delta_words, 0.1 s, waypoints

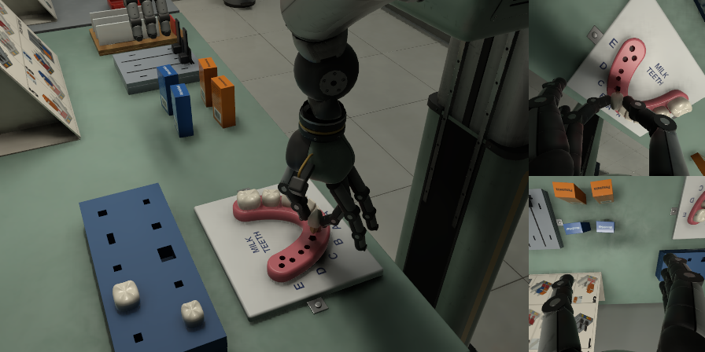R -212 328 876, 0 100 0, 43 0 -90, 126, tips 0 -75 145, 23 74 147, 0 74 147, -23 74 147. L 76 515 572, 1 100 1, -89 0 46, 13, tips 0 16 145, 23 -78 145, 0 -14 146, -23 -80 145. Base. Camera 599, 0 61 79, 100 0 0

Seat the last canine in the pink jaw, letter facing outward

R right 0 tipaway 0i500500500 L left 1 down 7 near 1 close 13t500492497i500500500m500513495r500500500 B500500500
